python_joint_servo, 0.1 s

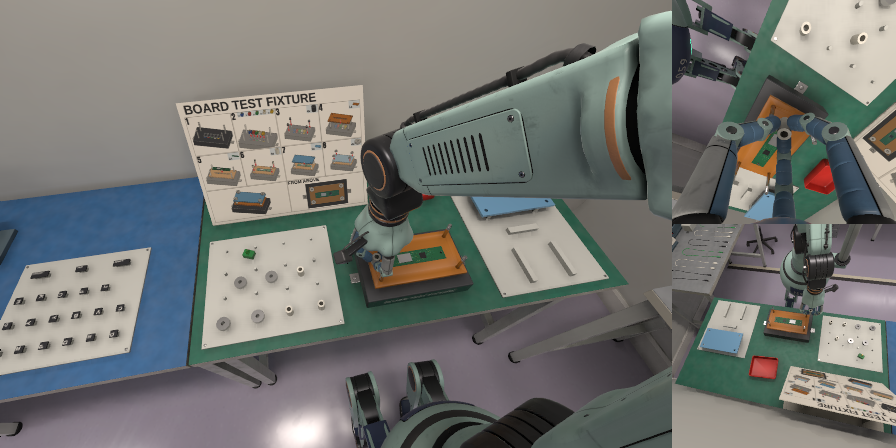R joints -15 -6 131 -4 44 16, 289 76 146, 0 0 -100, 100 1 0, 10, tips 0 -13 146, 12 6 146, -12 7 145. Torso joints 165. Base. Head -10 56. Camera 49 197 643, 55 -10 -83, -17 -98 0
arm.servo_j([-0.255, -0.098, 2.287, -0.069, 0.771, 0.287])
arm.gripper.move(0.010)
arm.move_thumb(0.000, -0.013, 0.146)
arm.move_index(0.012, 0.006, 0.146)
arm.move_middle(-0.012, 0.007, 0.145)
torso.move(0.165)
base.move(0.000, 0.000, 0.000)
head.move(-0.175, 0.976)

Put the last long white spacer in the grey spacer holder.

arm.servo_j([-0.355, 0.001, 2.143, -0.091, 0.821, 0.345])
arm.gripper.move(0.000)
arm.move_thumb(0.000, -0.004, 0.142)
arm.move_index(0.000, 0.000, 0.140)
arm.move_middle(-0.002, 0.000, 0.139)
